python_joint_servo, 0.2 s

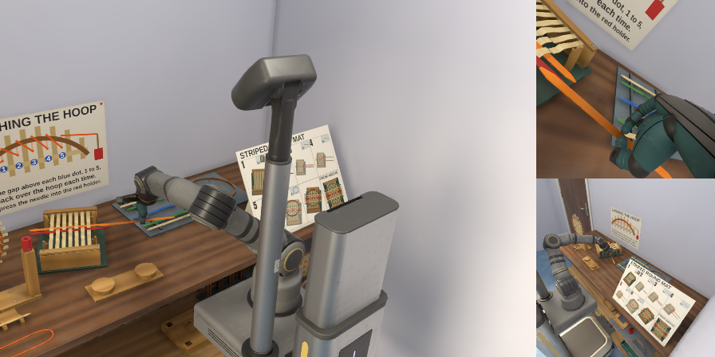R joints -89 47 -82 107 35 40 28, 498 144 79, -2 4 -100, 89 -46 -3, 0, tips 15 29 90, 16 47 92, 5 35 53. Torso joints 446. Base. Camera -763 869 990, 64 -62 -46, -67 -74 8
arm.servo_j([-1.550, 0.823, -1.429, 1.871, 0.603, 0.690, 0.490])
arm.gripper.move(0.000)
arm.move_thumb(0.015, 0.029, 0.090)
arm.move_index(0.016, 0.047, 0.092)
arm.move_middle(0.005, 0.035, 0.053)
torso.move(0.446)
base.move(0.000, 0.000, 0.000)

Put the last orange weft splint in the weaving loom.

arm.servo_j([-1.543, 0.836, -1.410, 1.871, 0.612, 0.681, 0.501])
arm.move_thumb(0.015, 0.033, 0.088)
arm.move_index(0.017, 0.043, 0.089)
base.move(0.000, 0.000, 0.001)
